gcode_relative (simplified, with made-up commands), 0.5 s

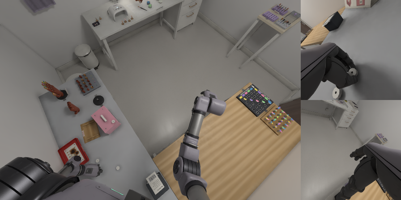R 597 -185 315, 0 0 -100, 100 0 0, 96, tips 15 -12 123, 26 105 124, 5 106 125, -16 106 122, -40 102 103. L -100 327 17, 0 0 -100, -19 98 0, 16, tips 14 -29 124, 22 -60 126, 5 -60 125, -11 -40 60, -27 -38 54. Base. Camera 212 21 1052, 34 14 -93, 38 -93 0

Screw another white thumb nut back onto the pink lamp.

T2 G91 G1 X74.3 Y8.5 Z47.7 A0.0 B0.0 C0.0 S1.4
T2 M100 (thumb) 0.2 -2.4 0.0
T2 M100 (index) -0.5 0.9 -0.2
T2 M100 (middle) 0.0 1.0 0.2
T2 M100 (ring) -0.1 -1.4 -2.5
T2 M100 (little) -0.2 -1.3 -2.3
